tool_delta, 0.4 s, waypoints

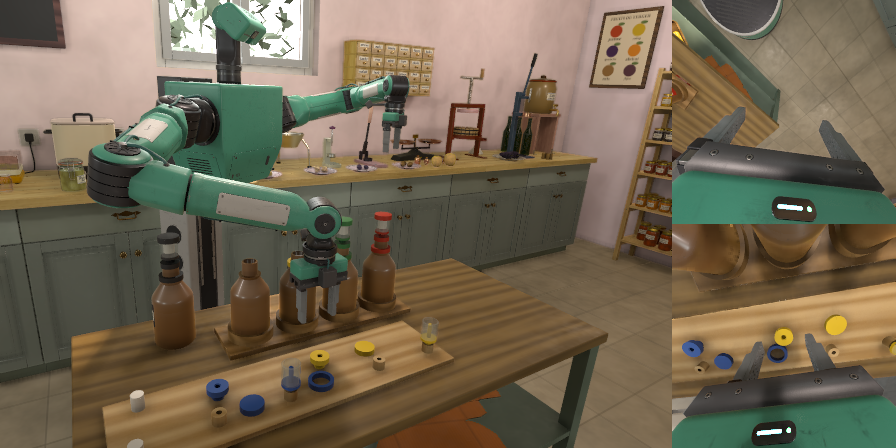R -20 455 827, -1 100 0, 85 1 53, 61. L 206 198 1582, 0 100 0, 41 0 91, 110. Base. Camera 578, 1 30 95, 100 -4 0

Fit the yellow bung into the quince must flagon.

R472495554500499500500 L500500500 B500500500
